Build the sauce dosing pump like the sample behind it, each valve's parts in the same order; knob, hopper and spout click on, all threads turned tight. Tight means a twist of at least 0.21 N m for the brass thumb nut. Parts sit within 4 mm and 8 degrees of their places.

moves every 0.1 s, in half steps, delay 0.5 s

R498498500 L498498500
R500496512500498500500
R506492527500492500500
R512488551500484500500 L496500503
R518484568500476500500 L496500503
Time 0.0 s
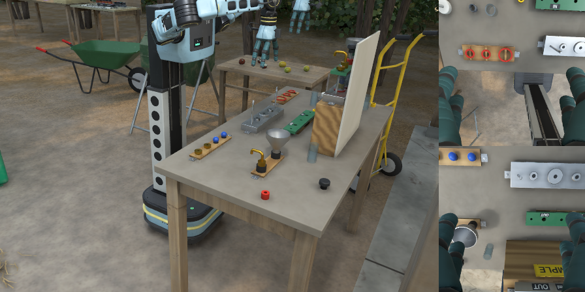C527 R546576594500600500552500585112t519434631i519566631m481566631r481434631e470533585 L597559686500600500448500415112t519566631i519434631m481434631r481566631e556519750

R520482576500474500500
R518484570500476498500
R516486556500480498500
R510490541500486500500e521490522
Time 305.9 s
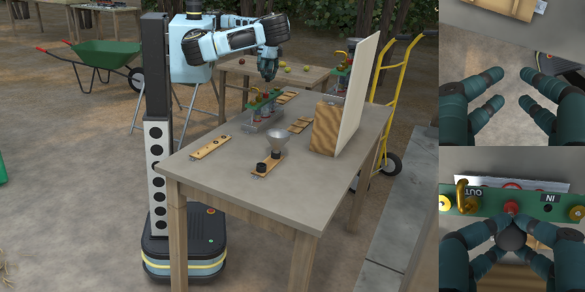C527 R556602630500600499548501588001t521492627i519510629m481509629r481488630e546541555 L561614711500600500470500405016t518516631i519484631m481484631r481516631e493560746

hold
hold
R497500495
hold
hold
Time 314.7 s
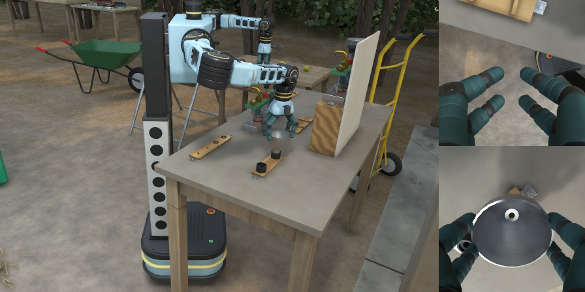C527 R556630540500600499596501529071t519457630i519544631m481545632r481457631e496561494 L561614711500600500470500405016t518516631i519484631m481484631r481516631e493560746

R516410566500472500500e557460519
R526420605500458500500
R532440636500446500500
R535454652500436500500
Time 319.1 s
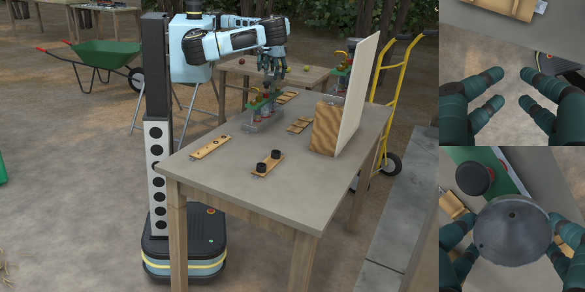C527 R565603645500600500463500593071t519457631i519544631m481545632r481458631e547545570 L561614711500600500470500405016t518516631i519484631m481484631r481516631e493560746

Ri502443478m502444479r502555478
Ri502443478m502444480r502555479
R498500498i502443479m502444480r502555479
R498504498i502444479m502444480r502555479
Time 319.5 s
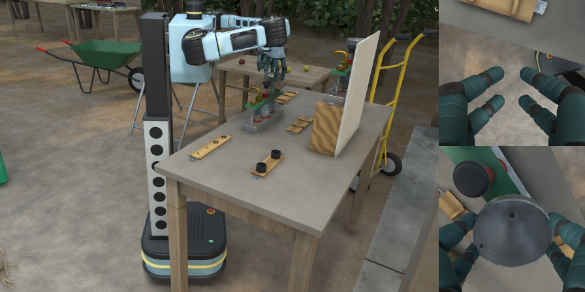C527 R565604645500600500463500593071t519457631i519544631m481545632r481458631e547546570 L561614711500600500470500405016t518516631i519484631m481484631r481516631e493560746

R498508498i502444479m502444480r502555479
R497510496i502443478m502444480r502555479
R497512496i502443478m502444480r502555479
R497514496i502443479m502444480r502555479
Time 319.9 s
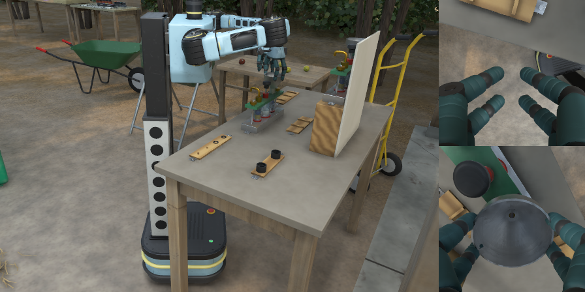C527 R565604644500600500463500593071t519457631i519544631m481545632r481458631e547546570 L561614711500600500470500405016t518516631i519484631m481484631r481516631e493560746

R498518498i502443478m502444480r502555479
R498524498i502443478m502444480r502555479
R500526498
R500526498
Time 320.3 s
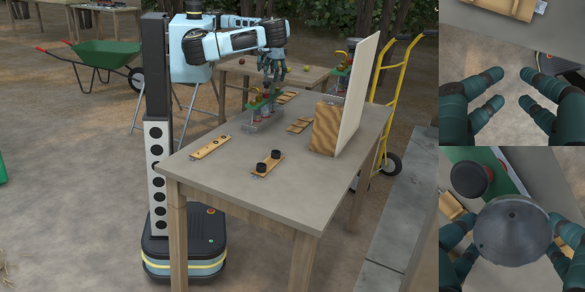C527 R565606645500600500463500593071t519457631i519544631m481545632r481458631e547546570 L561614711500600500470500405016t518516631i519484631m481484631r481516631e493560746

hold
hold
R498516498
R498508498t499529495i500455488m500456489r500544488
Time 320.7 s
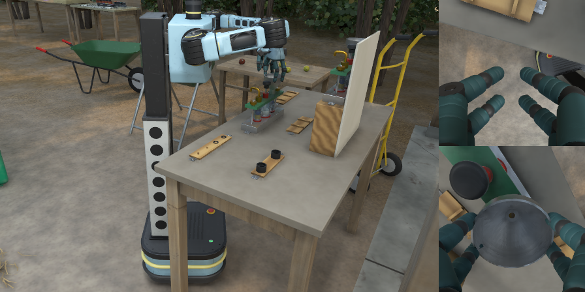C527 R565606645501600501463500593070t519457631i519544631m481545632r481457631e547547570 L561614711500600500470500405016t518516631i519484631m481484631r481516631e493560746

R498504498t500510499i500484499m500484499r500516499
R498500498t500499500i500501500m500501500r500499500 L500498498
R498498498t500497500i500503500m500503500r500497500
R498496498t500496500i500505500m500505500r500496500
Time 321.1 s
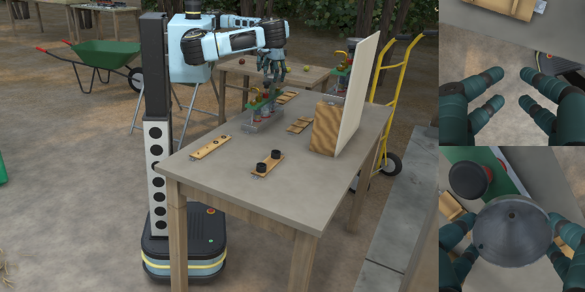C527 R565606644501600501463499593070t519457630i519543631m481545631r481457631e547547570 L561614711500600500470500405016t518516631i519484631m481484631r481516631e493560746

R497484496t499492500i500508500m500509500r500492500
R497466496t499492501r500492500
R494442493t499496501i500503500m500502500r500495500e494470499
R492420491r500499500e489460498
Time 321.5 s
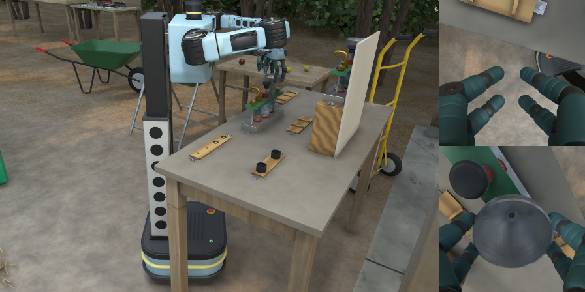C527 R565606645500600501463500593074t520455630i519545631m481547631r481455631e547547570 L561614711500600500470500405016t518516631i519484631m481484631r481516631e493560746

R489402486t500502500e487452495 Le502494500
R488394482
R488400482t500501500m500499500
R489416484
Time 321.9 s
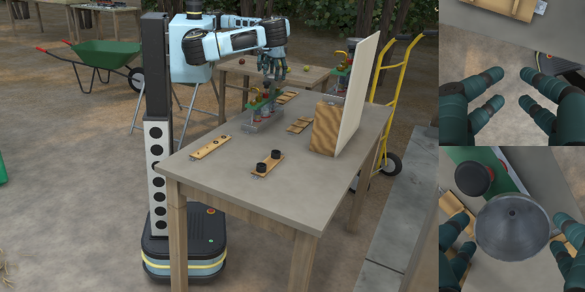C527 R565603644500600500463500593090t519446631i519552631m481554631r481448631e547546570 L561614711500600500470500405016t518516631i519484631m481484631r481516631e493560746

R491438488
R492456491500502500500
R494474493
R495484495
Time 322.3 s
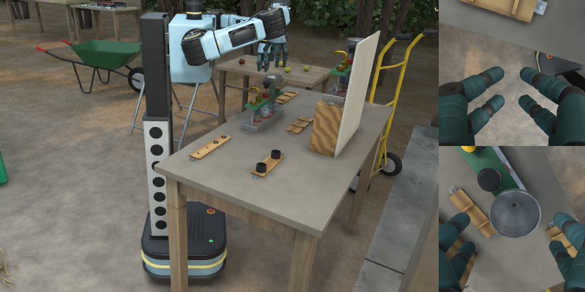C527 R563586642501600500463500593088t519448631i519552631m481553631r481448631e545538568 L561614711500600500470500405016t518516631i519484631m481484631r481516631e493559746

hold
R497496496
hold
hold
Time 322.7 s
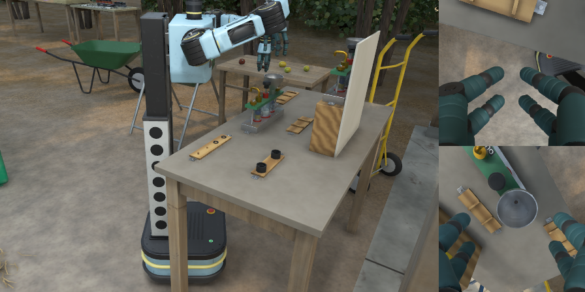C527 R562575641501600500464500593088t519448631i519552631m481552631r481448631e543534567 L561614711500600500470500405016t518516631i519484631m481484631r481516631e493559746

hold
hold
hold
hold
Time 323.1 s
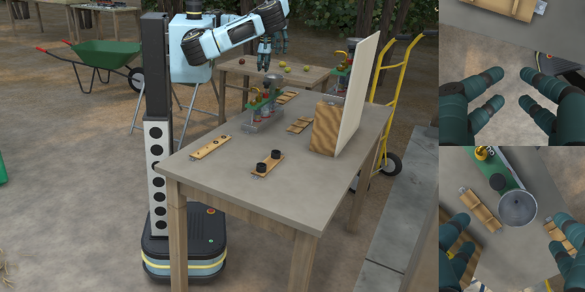C527 R562573640500600500464500593088t519448631i519552631m481552631r481448631e543533567 L561614711500600500470500405016t518516631i519484631m481484631r481516631e493559746

hold
hold
hold
hold
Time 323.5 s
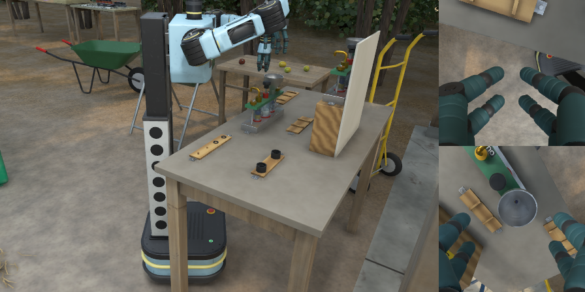C527 R562573640500600500464500593088t519448631i519552631m481552631r481448631e543533567 L561614711500600500470500405016t518516631i519484631m481484631r481516631e493559746

hold
